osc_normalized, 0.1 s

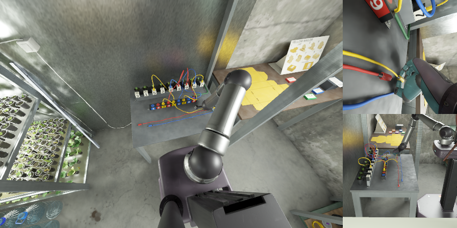R 507 -354 0, -21 -50 -84, 92 -38 0, 4, tips 17 32 106, 18 59 107, 7 44 74, -10 41 66, -21 39 60. Base. Head -12 58. Camera 10 137 857, 52 -11 -85, -21 -98 0

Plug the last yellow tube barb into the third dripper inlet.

[0.000, -0.002, 0.013, 0.000, 0.000, 0.000, 1.00, 0.001, 0.012, -0.005, 0.001, -0.009, -0.004, 0.000, 0.000, 0.000, 0.000, 0.000, 0.000, 0.000, 0.000, 0.000, 0.000, 0.000, 0.000, 0.000, 0.000]
